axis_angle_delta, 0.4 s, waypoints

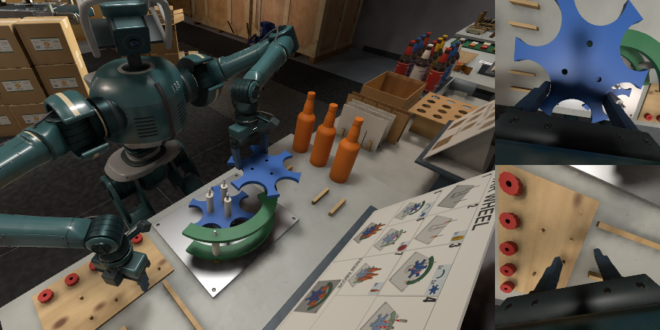R 364 -317 62, 0 0 -100, 89 47 -1, 60. L 384 118 218, 17 0 -99, -14 -99 -3, 98. Base. Camera 765 -373 724, -48 59 -65, 76 65 3

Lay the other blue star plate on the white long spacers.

right position: 0.0 0.0 0.1; rotation: 0.69 -0.72 0.07 0.1
left position: -7.9 -9.8 -2.9; rotation: -0.43 -0.06 0.90 3.2; gripper: 8.9
